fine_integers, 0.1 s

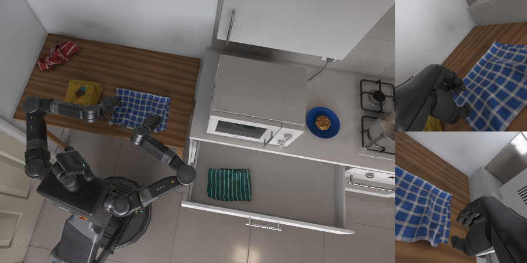R 519 -143 931, 17 0 -98, 98 -2 17, 28, tips 15 26 124, 21 68 125, 4 68 125, -13 69 122, -27 71 109. L 526 78 932, 18 -2 -98, -97 16 -18, 28, tips 15 -25 124, 21 -68 126, 4 -68 125, -12 -68 121, -27 -71 110. Base. Camera 51 -531 2441, 33 8 -94, 38 -92 5
51910,-14341,93127,21525,21042,1842,2760,1524,2556,12424,2065,6827,12521,400,6805,12509,-1293,6876,12162,-2740,7070,10905,52613,7844,93183,-19507,22983,-1998,2758,1500,-2537,12427,2088,-6806,12564,425,-6784,12506,-1230,-6805,12116,-2707,-7059,10959,0,0,0

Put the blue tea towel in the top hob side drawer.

52017,-14235,93080,21528,21047,1834,2757,1521,2565,12424,2094,6851,12476,396,6882,12455,-1297,6880,12159,-2743,7072,10902,52718,7945,93081,-19522,22991,-1995,2776,1520,-2539,12480,2143,-6848,12539,427,-6789,12504,-1270,-6811,12160,-2713,-7073,10960,1204,3548,-1180
